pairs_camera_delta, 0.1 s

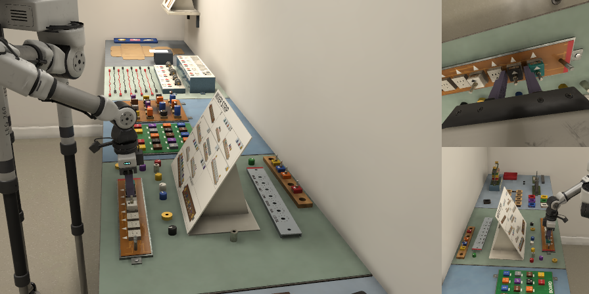R -259 120 1333, 2 92 40, -22 -39 90, 35. Base. Camera 670, 4 -92 -39

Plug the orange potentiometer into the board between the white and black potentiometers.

position x=+0 y=-5 z=-2 grip=+6 | base forward=+0 left=+0 turn_left=+0.0
